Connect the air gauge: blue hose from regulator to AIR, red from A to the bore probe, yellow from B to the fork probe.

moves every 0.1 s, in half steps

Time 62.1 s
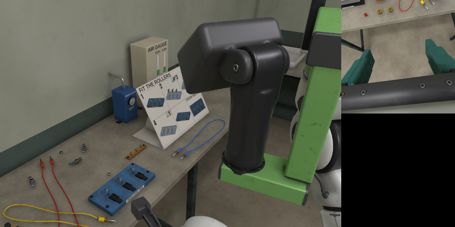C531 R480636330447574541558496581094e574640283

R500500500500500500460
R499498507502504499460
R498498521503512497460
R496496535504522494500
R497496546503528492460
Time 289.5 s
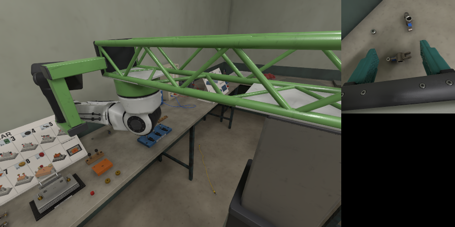C529 R412651500490557581599500512076e385571390

R493536513522502504500
R494536510519502501500
R496532509512500501500
R498530505507500501500
R497522504
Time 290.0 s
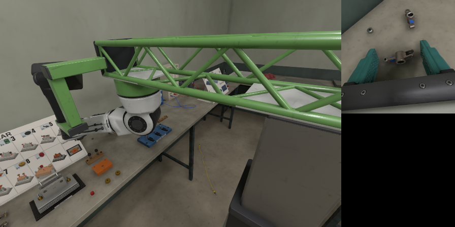C529 R411660503490547588599500511076e387591384

R498512501
hold
hold
R502500499500500500460
R502500499500500500460
R502500499500500500460
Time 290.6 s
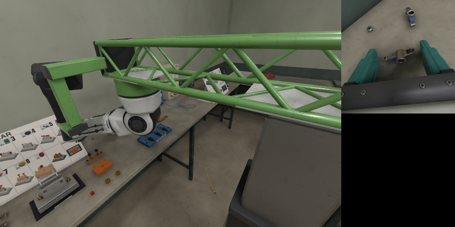C529 R411661503490547588599500512076e387593384

hold
R500500500498500501460
R498500501498500501460
R498500501500500500460
R500502500500500500490
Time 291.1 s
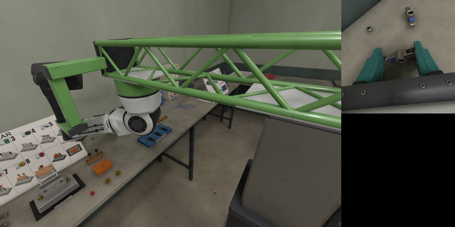C529 R411661503490547588599500511056e387592384

R500500500500500500490
R500500500500500500490
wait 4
R500492500493500499500
R500480500486500499500
R501472502481500499500
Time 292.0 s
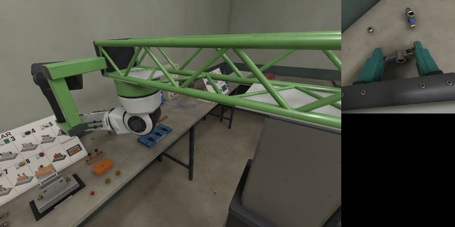C529 R411658503490552585599500512056e386587387

R501474502480500497500
R501482502478496496500
R501488502476494497500
R501494502473492496500
R501496502470488495500
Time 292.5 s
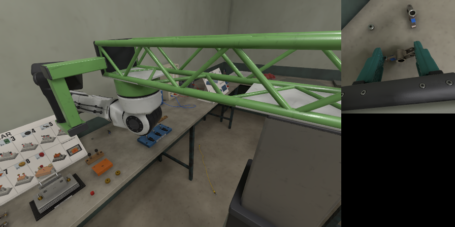C529 R411655503488569571599500517056e389565401

R503498501470488495500e537430560
R503498501472488495500e533452548
R501498502471488493500e522480533
R504496503471488493500e513500520
R504498500470488491500e506518511
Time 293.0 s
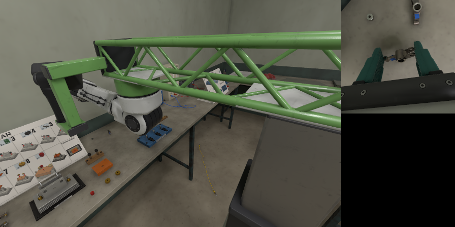C529 R412654504486586549596500527056e396555412

R506498499472488490500
R504500500472488490500
R504504500472488490500
R503508501472490490500
R502508499472490490500
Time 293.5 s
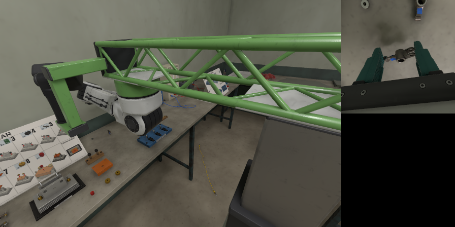C529 R412656504490596525593500537056e399561417

R502508499471490488500
R504508498473490487500
R504508498473490487500
R504508498474490489500
R503506501473490487500
